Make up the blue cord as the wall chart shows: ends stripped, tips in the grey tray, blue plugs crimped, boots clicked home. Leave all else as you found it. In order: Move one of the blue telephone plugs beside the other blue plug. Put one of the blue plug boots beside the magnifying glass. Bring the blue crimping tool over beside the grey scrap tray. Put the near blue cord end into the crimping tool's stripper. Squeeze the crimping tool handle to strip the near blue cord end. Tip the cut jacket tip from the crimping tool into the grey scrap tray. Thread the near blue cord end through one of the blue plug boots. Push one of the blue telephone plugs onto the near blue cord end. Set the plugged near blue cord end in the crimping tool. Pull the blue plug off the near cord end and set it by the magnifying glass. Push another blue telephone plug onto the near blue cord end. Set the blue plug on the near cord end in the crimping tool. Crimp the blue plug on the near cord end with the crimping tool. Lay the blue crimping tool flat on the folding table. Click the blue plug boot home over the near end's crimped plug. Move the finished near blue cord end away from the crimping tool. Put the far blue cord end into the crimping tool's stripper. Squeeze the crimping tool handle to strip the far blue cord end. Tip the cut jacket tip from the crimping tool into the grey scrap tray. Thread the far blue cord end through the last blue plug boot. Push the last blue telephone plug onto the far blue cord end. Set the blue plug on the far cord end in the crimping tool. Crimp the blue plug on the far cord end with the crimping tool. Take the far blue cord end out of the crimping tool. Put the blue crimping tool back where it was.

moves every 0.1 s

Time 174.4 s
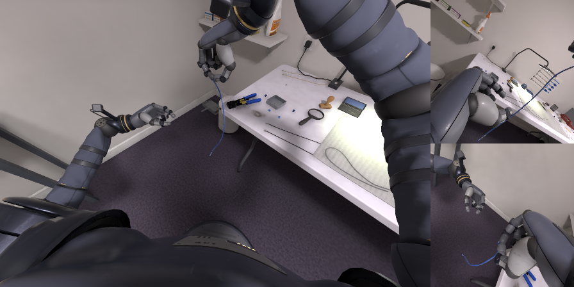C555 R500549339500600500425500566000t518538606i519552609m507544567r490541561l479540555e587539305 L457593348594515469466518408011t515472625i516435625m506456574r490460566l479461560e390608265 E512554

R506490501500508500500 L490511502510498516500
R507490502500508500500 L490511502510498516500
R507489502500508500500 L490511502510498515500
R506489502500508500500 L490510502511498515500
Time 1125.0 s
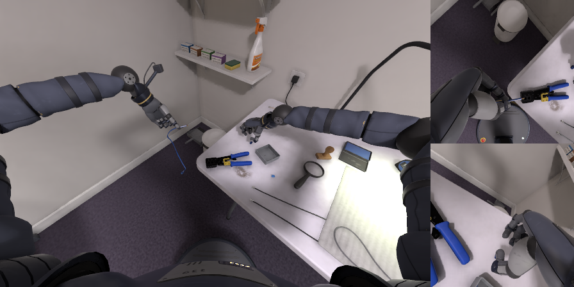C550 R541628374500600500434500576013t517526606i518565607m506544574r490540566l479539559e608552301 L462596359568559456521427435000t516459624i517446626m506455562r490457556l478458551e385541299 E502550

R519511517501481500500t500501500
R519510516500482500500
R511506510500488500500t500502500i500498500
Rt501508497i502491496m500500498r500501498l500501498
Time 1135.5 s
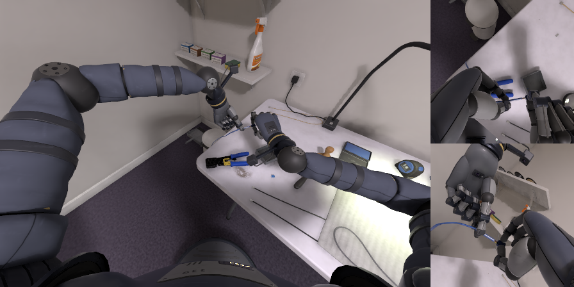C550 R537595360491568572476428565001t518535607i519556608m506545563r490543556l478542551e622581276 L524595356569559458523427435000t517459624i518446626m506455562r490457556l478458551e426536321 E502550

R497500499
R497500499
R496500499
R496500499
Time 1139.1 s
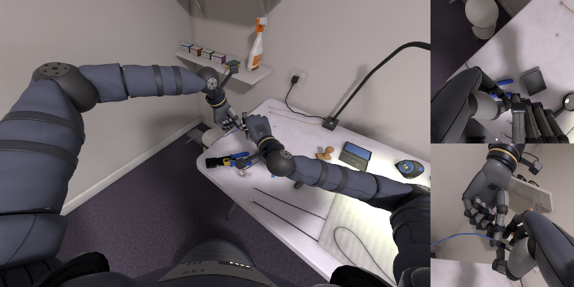C550 R529595358491568572476428565009t517529607i517565608m506543572r490540564l479539556e617585281 L524595356569559458523427435000t517459624i518446626m506455562r490457556l478458551e426536321 E502550

Rr500500502
Rr500500502l500500502
Rm500500501
Rl501500502
R500499498
R501496496
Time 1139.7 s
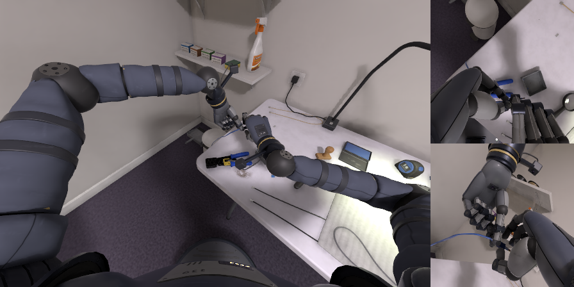C550 R529595357491568572475428565009t517529607i517564608m506543574r490540566l479539559e617585281 L524595356569559458523427435000t517459624i518446626m506455562r490457556l478458551e426536321 E502550

R501494494
R501492492
R504492494496500501500
R509494500489501503500e507482503
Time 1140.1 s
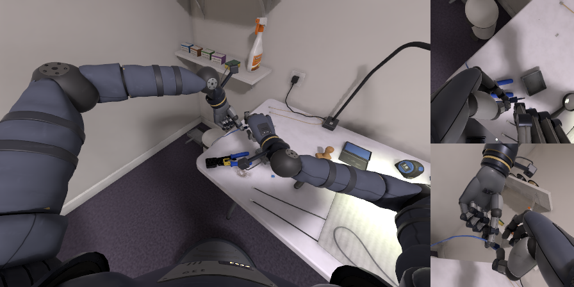C550 R531592355490572569477431568009t517529607i518564608m506543574r490540566l479539559e618583281 L524595356569559458523427435000t517459624i518446626m506455562r490457556l478458551e426536321 E502550

R512495503485502504500
R513495504483502504500
R513494504483502505500
R513494505483502505500
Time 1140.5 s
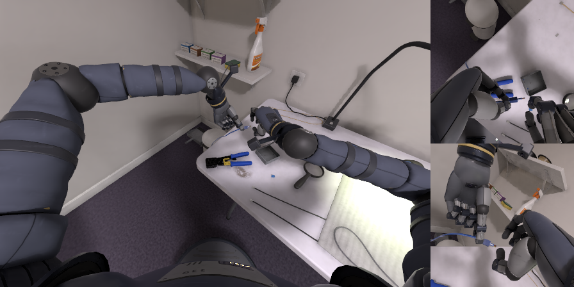C550 R536590356487586550483448584009t517529607i518564608m506543574r490540566l479539559e621575282 L524595356569559458523427435000t517459624i518446626m506455562r490457556l478458551e426536321 E502550

R514494506483502505500
R513495506482502505500
R513495506482502505500
R513495507483502505500
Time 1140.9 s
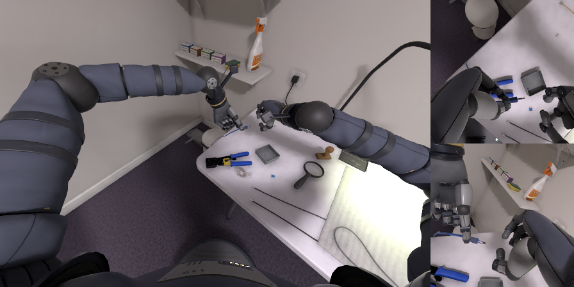C550 R542589358481595526489471595009t517529607i518564608m506543574r490540566l479539559e623568283 L524595356569559458523427435000t517459624i518446626m506455562r490457556l478458551e426536321 E502550

R512495508483502505500e500485505
R511496509483501505500
R511496509483501505500
R511496510483502505500
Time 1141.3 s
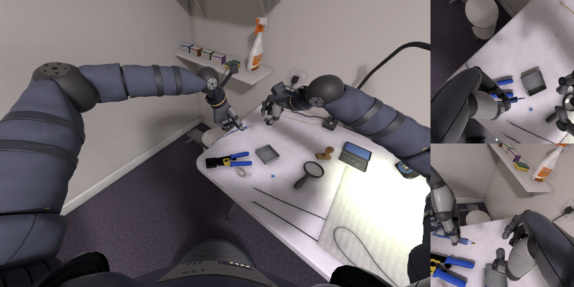C550 R547587361474597502493496600009t517529607i518564608m506543574r490540566l479539559e622563285 L524595356569559458523427435000t517459624i518446626m506455562r490457556l478458551e426536321 E502550

R508496508487502504500
R503498504494501502500
hold
hold
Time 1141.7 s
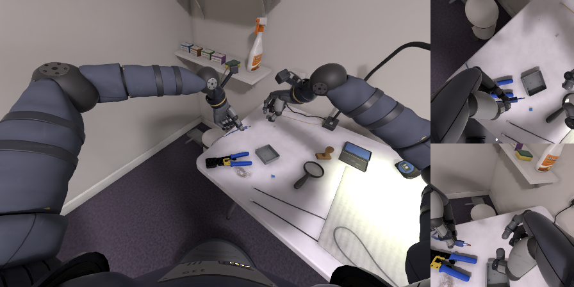C550 R548586362471596494494504600009t517529607i518564608m506543574r490540566l479539559e621562288 L524595356569559458523427435000t517459624i518446626m506455562r490457556l478458551e426536321 E502550

hold
Rt500497504i499504505
Rt500487514i497517515
Rt501475517i497531515
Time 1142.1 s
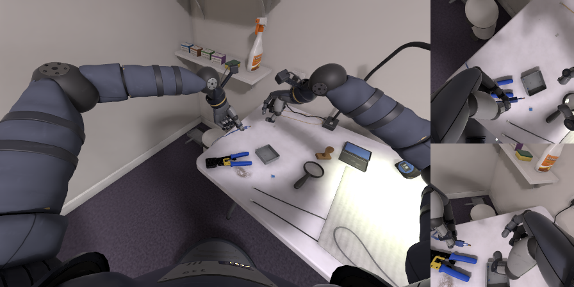C550 R548586362471596494494504600024t518521617i515577621m506544574r490540566l479539559e621562288 L524595356569559458523427435000t517459624i518446626m506455562r490457556l478458551e426536321 E502550

Rt499466511i499534507
Rt499472502
Rt497485498
hold
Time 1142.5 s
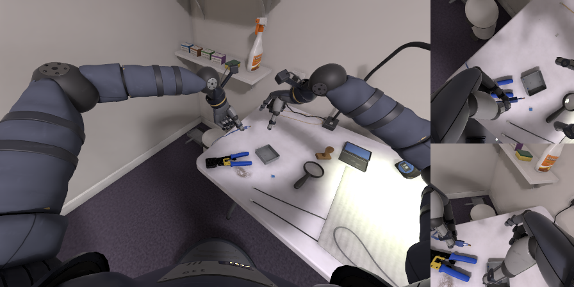C550 R548586362471596494494504600070t516489623i515605624m506544574r490540566l479539559e621562288 L524595356569559458523427435000t517459624i518446626m506455562r490457556l478458551e426536321 E502550

hold
Rt500499500
R501500501498500500500t500510502i500490502
R503499507492501502500t500517502i500483502
R503499512486501504500t500515501i500485501
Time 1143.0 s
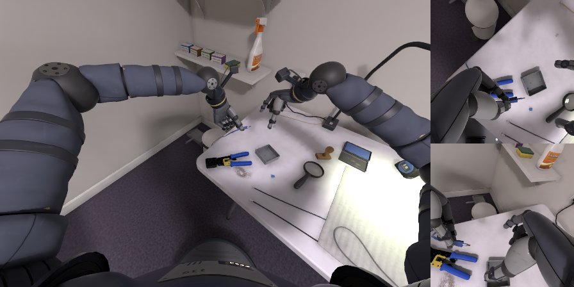C550 R548586364470595490494509599056t515498625i515595626m506544574r490540566l479539559e619561289 L524595356569559458523427435000t517459624i518446626m506455562r490457556l478458551e426536321 E502550

R498501511483502505500t500510500i500490500
R492503508483502505500t500510500i500490500
R489504504483502505500t500512500i500489500
R488505500484502505500t500510500i500489500
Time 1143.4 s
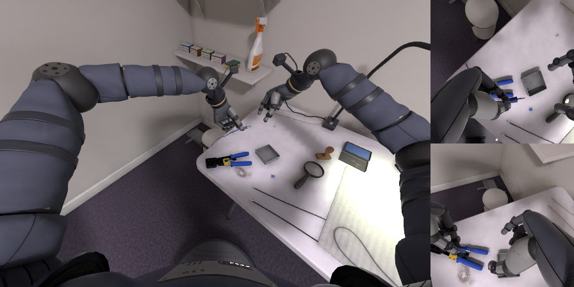C550 R546587366462586467495534594034t515512625i515580626m506544574r490540566l479539559e612561297 L524595356569559458523427435000t517459624i518446626m506455562r490457556l478458551e426536321 E502550

R488505499484502505500t500509500i500488500
R489506498483502505500t500509500i500487500
R489506497483502505500t500510500i500488500
R489506497483502505500t500511499
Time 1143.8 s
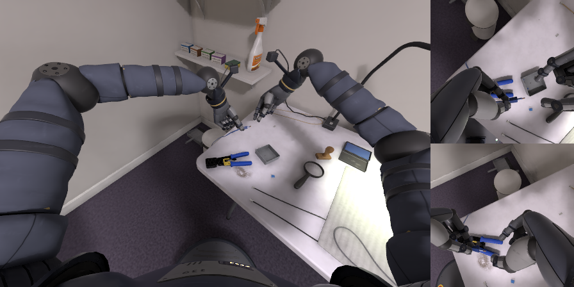C550 R540589364455572448494556582015t515524625i515565626m506544574r490540566l479539559e605562303 L524595356569559458523427435000t517459624i518446626m506455562r490457556l478458551e426536321 E502550

R489506496483502505500t500504499i501494499r500500499
R490506496485501504500t501507498i502491497m500500498r500500497l500500498e486501509
R494504498491500502500t500499500i500499500m500500501r500500499l500500501
Rt500502500i500498500m500500499l500501500
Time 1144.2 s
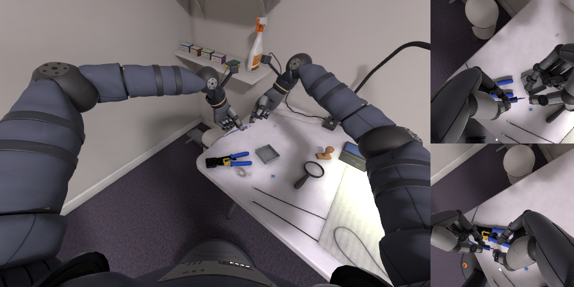C550 R536591363450557435492572569003t515532623i516556624m506544573r490540565l479539559e599563307 L524595356569559458523427435000t517459624i518446626m506455562r490457556l478458551e426536321 E502550

Rt500506499i500495499m500500497r500501498l500501498
Rt500502500i500503500m500500501r500500501l500500501
R500500498t500501501i500504501m500500502l500499501
R497504494t500500501i500501500m500500502
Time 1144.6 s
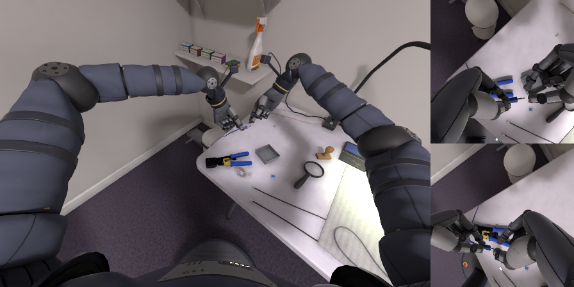C550 R536591362450557435492572569002t515534624i516558625m506544574r490540565l478539559e599563307 L524595356569559458523427435000t517459624i518446626m506455562r490457556l478458551e426536321 E502550

R494507491t501505498i501493498m500500497r500500498l501500498
R494506492t500501500i499501500m499500500r500500501l501500500
R496504495t500499501m500500501r500500501
R498503497l500500501
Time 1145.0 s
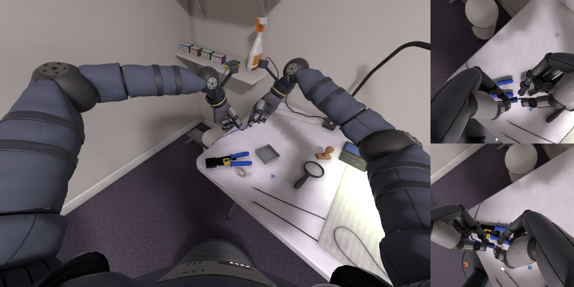C550 R534593360450557435492572569000t515536624i516556624m506544573r490540565l479539559e600565306 L524595356569559458523427435000t517459624i518446626m506455562r490457556l478458551e426536321 E502550

R498502497
hold
hold
hold
R499500500
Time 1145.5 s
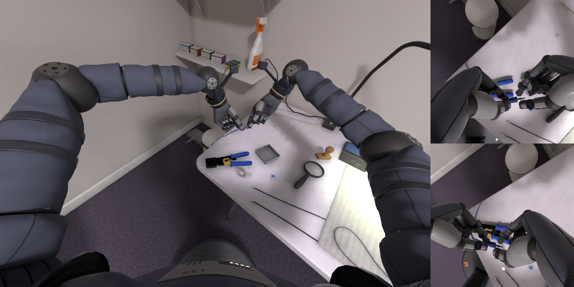C550 R534594359450557435492572569001t515534625i516559625m506544574r490540566l479539559e601565305 L524595356569559458523427435000t517459624i518446626m506455562r490457556l478458551e426536321 E502550

hold
hold
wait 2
R499499501
hold
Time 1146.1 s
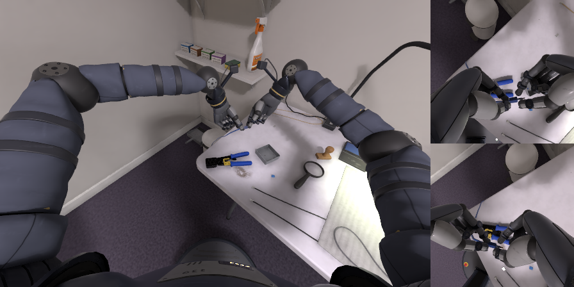C550 R533594359450557435492572569001t515534625i516559625m506544574r490540566l479539559e600565305 L524595356569559458523427435000t517459624i518446626m506455562r490457556l478458551e426536321 E502550

hold
hold
Rt499506500i500497501
hold
Rt500506500i501495500
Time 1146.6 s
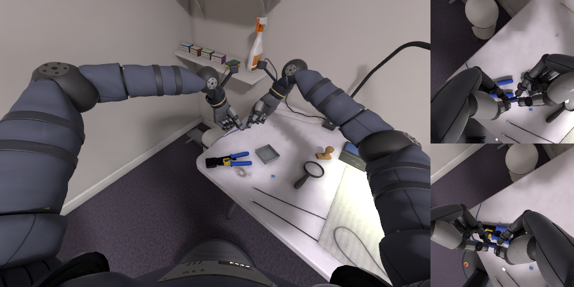C550 R533594359450557435492572569000t515539625i516556626m506544574r490540566l479539559e600565306 L524595356569559458523427435000t517459624i518446626m506455562r490457556l478458551e426536321 E502550

Ri501494499
Rt501506498i501494498m500500499r500500499l500500499
Rm500500497r500500497l500500498
Rt501507498l501500497
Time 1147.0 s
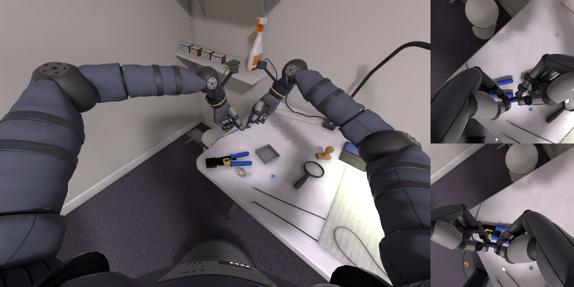C550 R533594359450557435492572569000t515541625i516554626m506544572r490540564l479539558e600565306 L524595356569559458523427435000t517459624i518446626m506454562r490457556l478458551e426536321 E502550

Rm500500497r500500497
Ri501495499m500500497r500501498l500501498
Rt500505498r500501498
hold
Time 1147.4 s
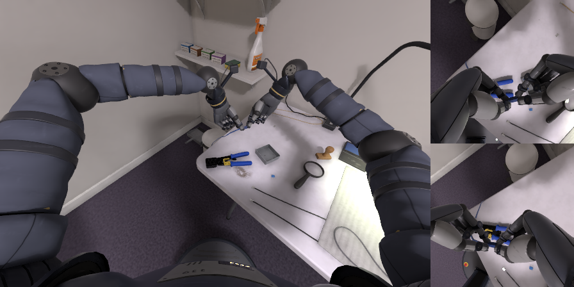C550 R533594359450557435492572569000t515541625i517555626m506544569r490541561l479540556e600565306 L524595356569559458523427435000t517459624i518446626m506455562r490457556l478458551e426536321 E502550

hold
Rt501509497i501491497m500500499r500501499l500500499
Rt501512496i502488495m500500497r500501498l500501498
Rt501513496i502488495r500500497
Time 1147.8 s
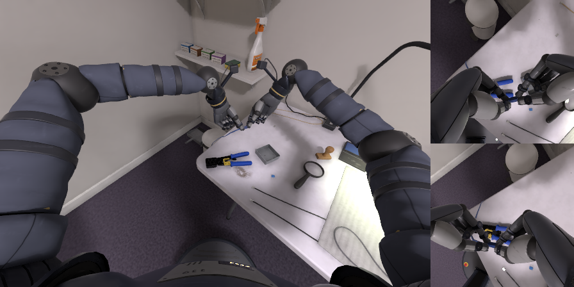C550 R533594359450557435492572569000t515541624i517553626m506544567r490542560l478541554e600565306 L524595356569559458523427435000t517459624i518447626m506455562r490457556l478458551e426536321 E502550

Rm500500497r499501497l501501498
Rm500500497l500501498
Rr500501498l500501498
hold
R501500500m500501499
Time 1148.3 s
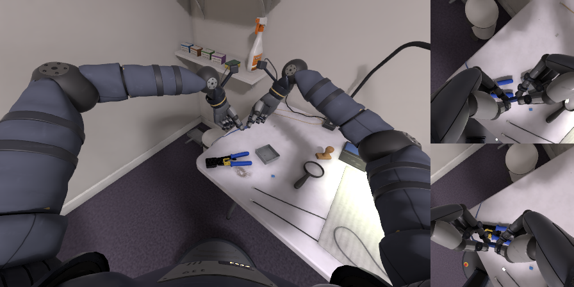C550 R533594359450557435492572569000t515542625i517554626m507544564r490543556l478542551e600565306 L524595356569559458523427435000t517459624i518446626m506455562r490457556l478458551e426536321 E502550

hold
R501499500
R501499500
hold
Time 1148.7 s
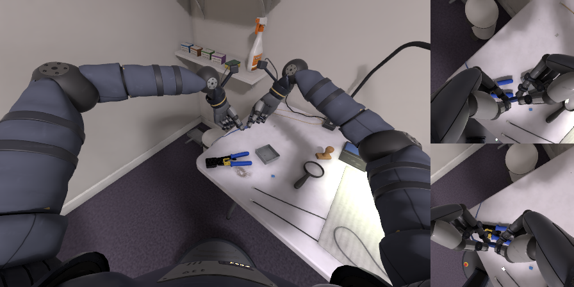C550 R533593359450557435492572569000t515542625i517554626m507545563r490543556l478542551e600565306 L524595356569559458523427435000t517459625i518447626m506455562r490457556l478458551e426536321 E502550

hold
Lt501495499i500506498
Lt499500500i500501500
Lt500501500i500498500
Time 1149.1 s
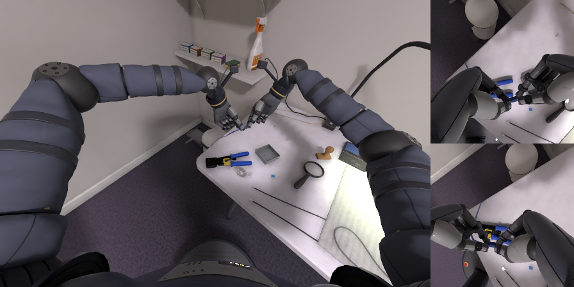C550 R533593359450557435492572569000t515542625i517554626m507545563r490543556l478542551e600565306 L524595356569559458523427435000t517461625i518446626m506455562r490457556l478458551e426536321 E502550

Lt500502500i500497500
Lt500503500i500496500
Lt499508500i499493500m500501503r500501502l500501501
Lr500504503l500500503
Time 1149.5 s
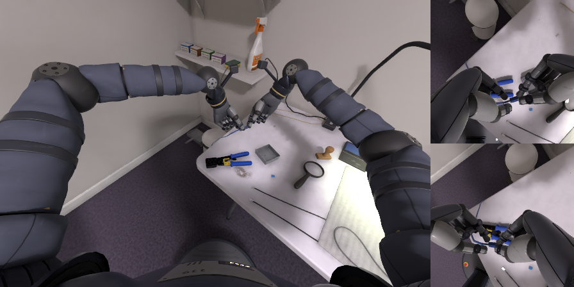C550 R534593359450557435492572569000t515542625i517554626m507545563r490543556l478542551e600565305 L524595356569559457523427435004t516466625i517440626m506455564r490458557l478459552e426536321 E502550

Lm500501507r500501505l500501503
Lt499501500i499499500m500501504r500501504l501503504
Lm500502505l501502504
Li499500500m500501504r500499504l501501503
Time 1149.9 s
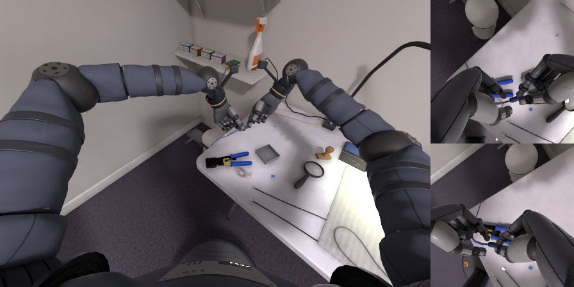C550 R534593359450557435492572569000t515542625i517554626m507545563r490543556l478542551e600565305 L524595356569559458523427435006t516469625i516438626m506457570r490460562l479461557e426536321 E502550

Lt499500499r500499504
Lm500500502r500500502l500500502
Lm500499502r500501501
Lr500501501
Rt503512496 L501500500499499498500
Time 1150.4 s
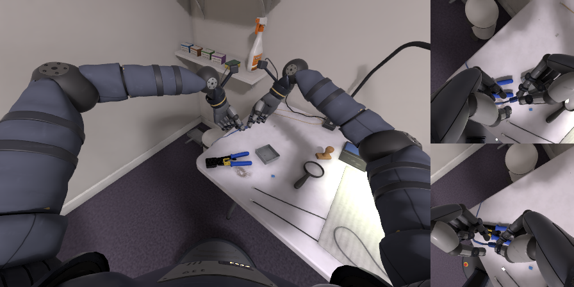C550 R533593359450557435492572569000t515542625i517554626m507545563r490543556l478542551e600565305 L524595356569559458522427435007t515469624i516438626m506457574r490460565l478461559e426536321 E502550

L504499502497498495500r500500501
L505499504495498493500
L505500505495497493500
L504500504497498495500
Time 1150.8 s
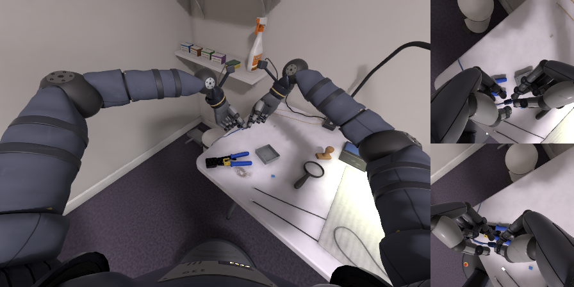C550 R533593359450557435492572569000t515542625i517554626m507545563r490543556l478542551e600565305 L527594357576549457518421441007t515469624i516438626m506456574r490460566l478461559e426540322 E502550

L502500501499499497500
hold
hold
hold
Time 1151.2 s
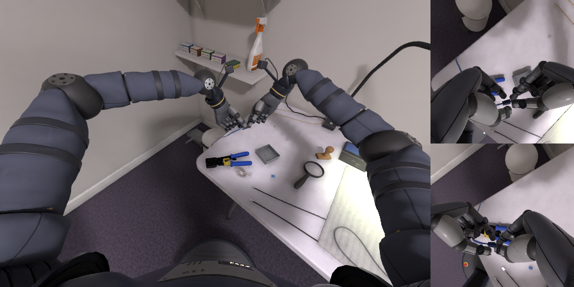C550 R533593359450557435492572569000t515542625i517554626m507545563r490543556l478542551e600565306 L527594358577548457517421441007t515469624i516438626m506456574r490460566l478461559e425541322 E502550

hold
Lt500496500i500506500
hold
Lt500496500
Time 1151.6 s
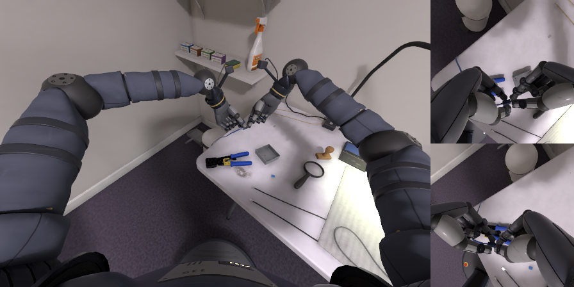C550 R533593359450557435492572569000t515542625i517554626m507545563r490543556l478542551e600565306 L527594358577548457517421441001t515465624i516443626m506456574r490460566l478461559e425541322 E502550

Lt500496500
Lt501497499i501505498m500500499r500500499
Lt500498500i500501499m500500501r499500500
Lt500498499i500504499m500500499r500500499
